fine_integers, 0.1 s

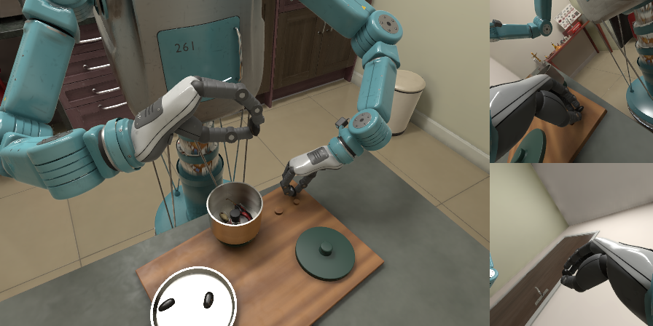R 530 -97 378, 31 87 -39, 7 39 92, 13, tips 15 34 124, 23 61 125, 6 61 125. L 422 94 38, -10 -17 -98, 21 96 -19, 7, tips 15 -35 125, 23 -58 125, 6 -58 126. Base. Camera 818 -258 633, -62 34 -70, 47 88 0
52952,-9712,37826,3332,24255,15832,1255,1503,3351,12407,2321,6128,12498,631,6084,12532,42231,9352,3779,-3292,-30331,2840,741,1461,-3522,12477,2346,-5767,12541,606,-5759,12589,0,0,0

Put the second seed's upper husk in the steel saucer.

52933,-9704,37846,3329,24253,15831,0,1530,3839,12370,2343,5957,12470,624,5852,12436,42252,9327,3373,-3284,-30328,2839,0,1460,-4202,12288,2346,-5554,12475,574,-5320,12472,-4,7,0
